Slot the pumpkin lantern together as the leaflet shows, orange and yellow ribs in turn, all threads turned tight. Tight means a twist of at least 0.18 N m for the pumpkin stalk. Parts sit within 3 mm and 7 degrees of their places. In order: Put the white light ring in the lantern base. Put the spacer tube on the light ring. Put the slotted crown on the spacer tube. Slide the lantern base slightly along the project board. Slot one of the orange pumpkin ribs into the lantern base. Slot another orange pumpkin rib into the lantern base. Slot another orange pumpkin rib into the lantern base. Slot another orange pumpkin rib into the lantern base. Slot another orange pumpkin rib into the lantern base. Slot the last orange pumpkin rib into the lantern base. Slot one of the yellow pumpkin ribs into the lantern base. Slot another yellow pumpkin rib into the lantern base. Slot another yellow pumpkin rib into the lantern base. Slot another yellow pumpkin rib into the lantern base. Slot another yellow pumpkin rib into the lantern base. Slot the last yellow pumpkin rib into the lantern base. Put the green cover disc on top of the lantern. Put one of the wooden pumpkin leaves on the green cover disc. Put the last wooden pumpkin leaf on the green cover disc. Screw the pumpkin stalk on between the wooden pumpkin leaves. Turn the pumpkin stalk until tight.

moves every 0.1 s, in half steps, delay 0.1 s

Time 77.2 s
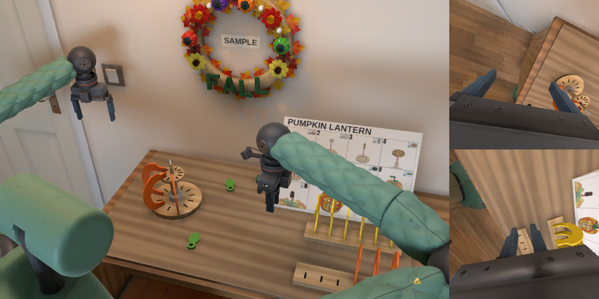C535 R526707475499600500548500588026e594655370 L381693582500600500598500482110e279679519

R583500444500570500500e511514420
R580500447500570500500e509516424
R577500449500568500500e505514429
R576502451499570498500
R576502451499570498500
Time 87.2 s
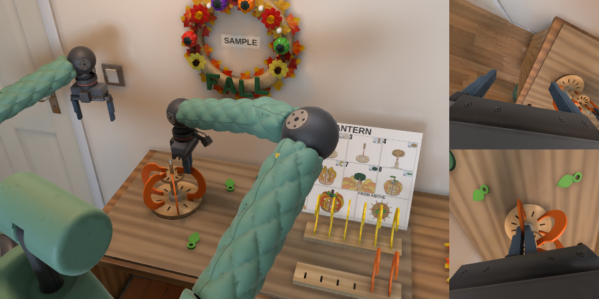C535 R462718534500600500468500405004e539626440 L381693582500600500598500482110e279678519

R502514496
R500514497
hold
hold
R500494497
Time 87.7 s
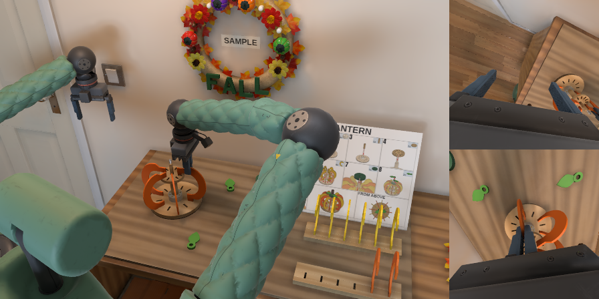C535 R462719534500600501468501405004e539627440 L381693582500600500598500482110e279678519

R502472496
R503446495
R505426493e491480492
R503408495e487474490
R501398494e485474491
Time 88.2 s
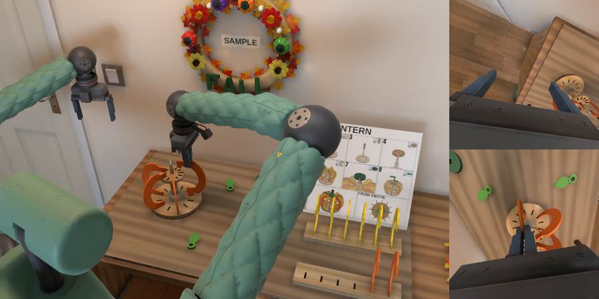C535 R463710534500600500468500405004e539623437 L381693582500600500598500482110e279679519

R500398497e485476494
R502406499e482480496
R500426497e483486501
R500446497e487492506
R500468497
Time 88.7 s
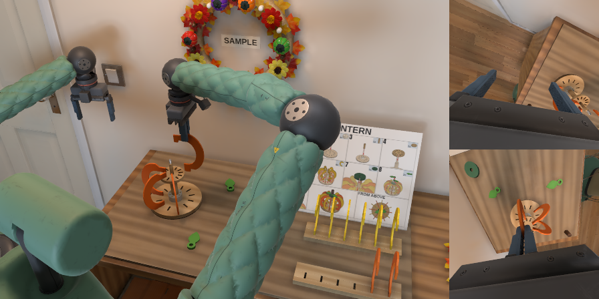C535 R463685534500600500468500405004e537614431 L381693582500600500598500482110e279679519

hold
hold
hold
hold
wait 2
R498524497
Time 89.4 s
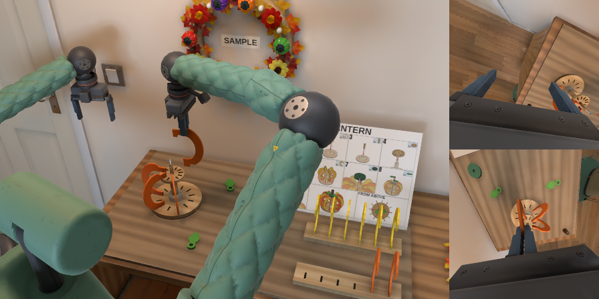C535 R463682534500600500468500405004e536613431 L381693582500600500598500482110e279678519

R496554498
R499580498e500538533
R500592497e502540534
R499602496e503548539
R499598496e501548537
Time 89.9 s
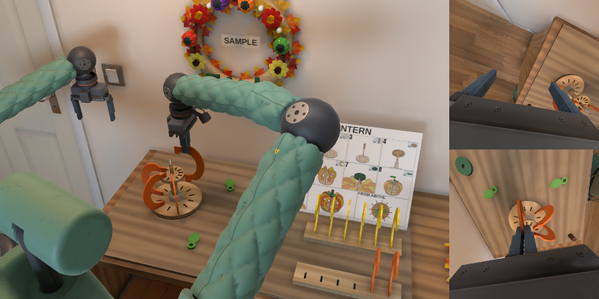C535 R462701534500600500468500405004e538619434 L381693582500600500598500482110e279678519

R500578497e499542534
R500558497e498536530
R502530496e497526522
R502508496e497516515
hold
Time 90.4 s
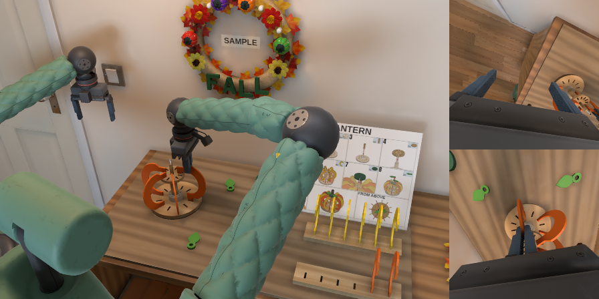C535 R462718534500600500468500405004e539626439 L381693582500600500598500482110e279678519

hold
R499498496
R498502497
R499510498
R500516497
R502514496
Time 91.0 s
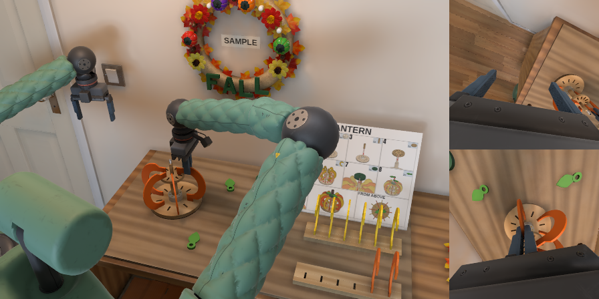C535 R462719534500600500468500405004e539626440 L381693582500600500598500482110e279678519

hold
R500514497
hold
R500512497
R503502498
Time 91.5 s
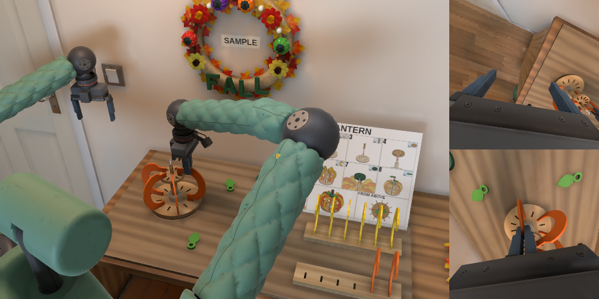C535 R462719534500600501468501405004e539627440 L381693582500600500598500482110e279678519

R505490496
R503486498
hold
hold
hold
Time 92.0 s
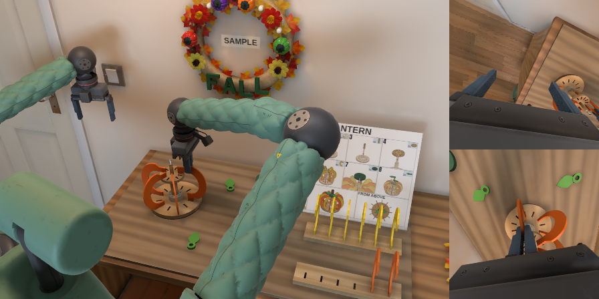C535 R462718534500600500468500405004e539626439 L381693582500600500598500482110e279678519

R501500494
R501504494
R500512497
R500516497
R500514497
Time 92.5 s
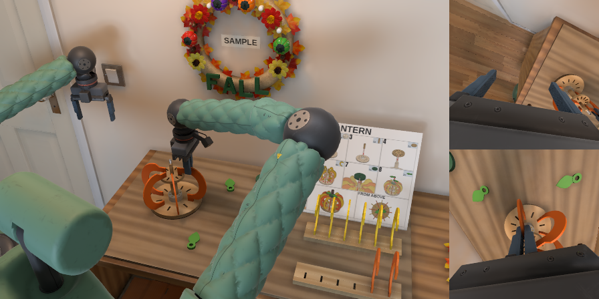C535 R462719534500600500468500405004e540627439 L381693582500600500598500482110e279678519

hold
hold
hold
hold
hold
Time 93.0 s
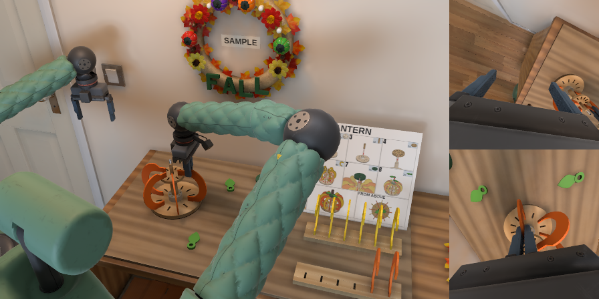C535 R462721534500600500468500405004e540628440 L381693582500600500598500482110e279678519

R500500497
R500504497500500500513
hold
hold
hold
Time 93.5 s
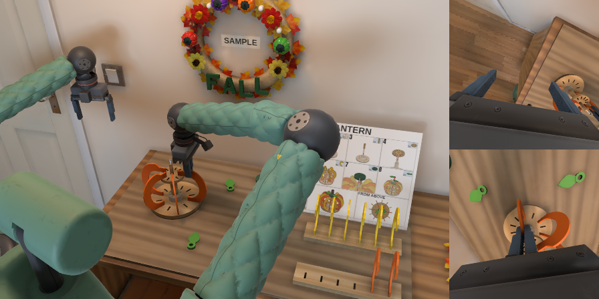C535 R462722534500600500468500405007e540628440 L381693582500600500598500482110e279678519

R502494496e490506510
R502472496e492498503
R508448491500496500500e499492493
R542444469500482500500e532494470
R578454444500468500500e566504445
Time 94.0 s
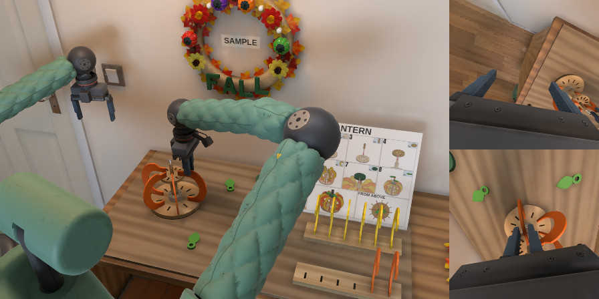C535 R463717533500600500469500405017e540626438 L381693582500600500598500482110e279678519

R602464429501464502500e584512429
R609470424500464500509e583516422
R607476423497464500500e579520420
R603482421497464500500e575526418
R602490422500464500500e574532413
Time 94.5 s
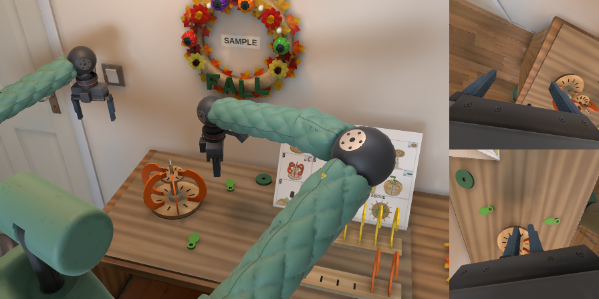C535 R489708516500600500501500400022e562626415 L382693581500600500598500482110e279678519

R605496417500462500500e572538407
R604502415499460498500e567542407
R606508414499458498500e562546405
R601508415500460500500e554546404
R602506417500462500500e549546400
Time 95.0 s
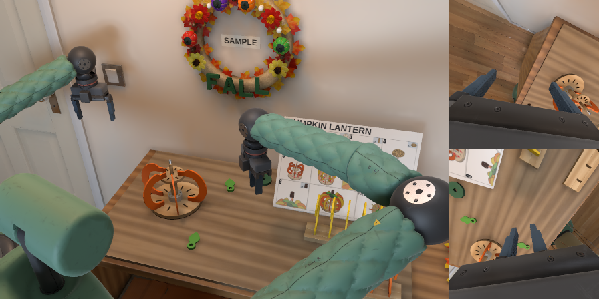C535 R517708494500600501537501407026e582635386 L381693582500600500598500482110e279679519

R602502417499462498500e542548401
R605500417499462498500e536548397
R607498416497462500500e530552400
R607498416497462500500e525550396
R604500418500460500500e516546404
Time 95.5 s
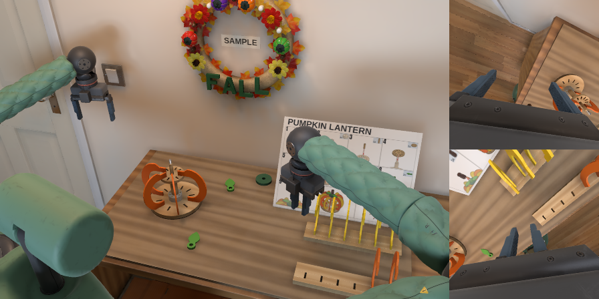C535 R545709472500600500568500427026e593648354 L381693582500600500598500482110e279679519

R606498419500458500500e511550404
R604498418499458498500e506548411
R600500421499460498500e501546418
R589500429499468498500e500542432
R574500442500478500500e498532448
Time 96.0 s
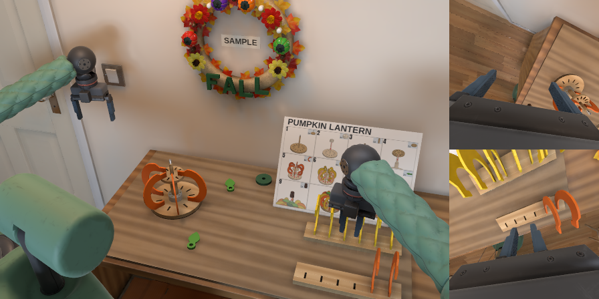C535 R573709450500600500590500457026e596662325 L381693582500600500598500482110e279679519

R558498457500486500500e497520464
R541500468499492498500e498514478
R521498481
hold
hold
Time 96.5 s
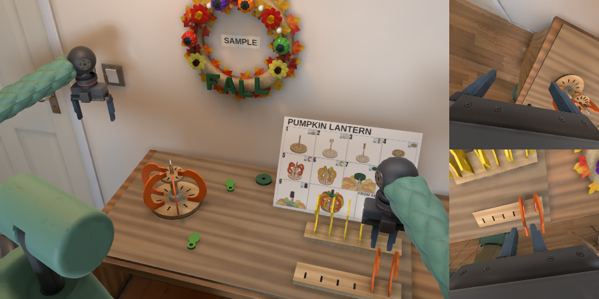C535 R587710440500600500595500469026e595668314 L381693582500600500598500482110e279679519

hold
hold
hold
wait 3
R499522498
R500546500
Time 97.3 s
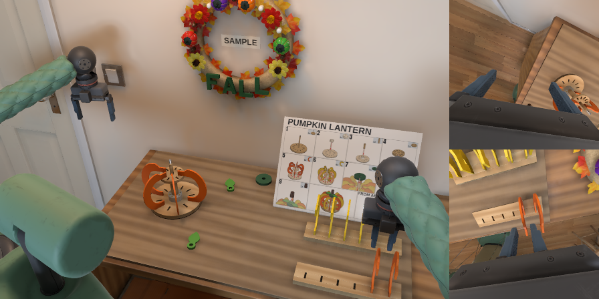C535 R587710440500600499595500469026e595668314 L381693582500600500598500482110e279679519

R502554499
R500546497
R499528496
R499510496502502499474
hold
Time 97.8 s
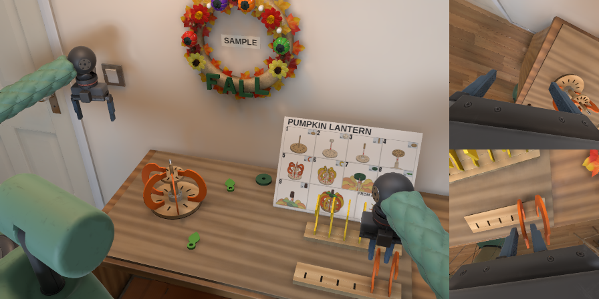C535 R587722440500600499595500469026e595672314 L381693582500600500598500482110e279679519

R500498497501500502500
hold
R502494499
R499470498e500482513
R494444502e499474518
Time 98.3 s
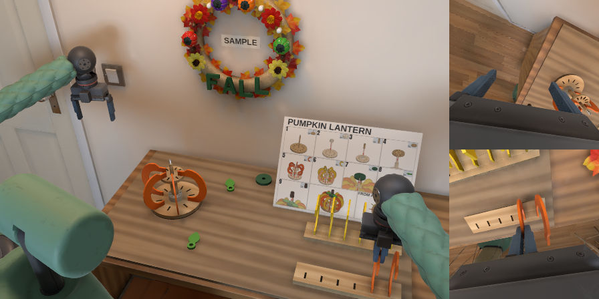C535 R587721440500600500595500468004e595672313 L381693582500600500598500482110e279679519

R471426521500504500500e501462537
R443424540500508500500e503450562
R419430562499510498500e504440586
R408442570500510500500e501440598
R401450575500510500500e498442604
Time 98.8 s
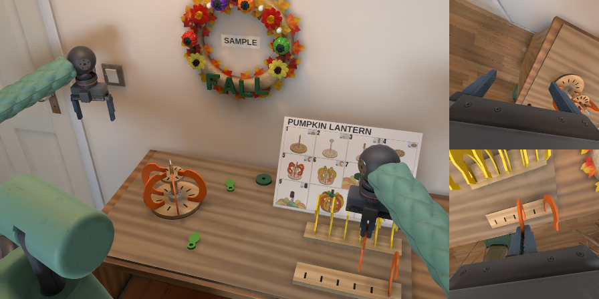C535 R577704448500600500593500463004e595661324 L381693582500600500598500483110e279679519

R400454577501510502500e491440609
R398458581501512502500e485438614
R400464579501512502500e479442616
R402474580502512499500e475450617
R400478584502512499500e469454622
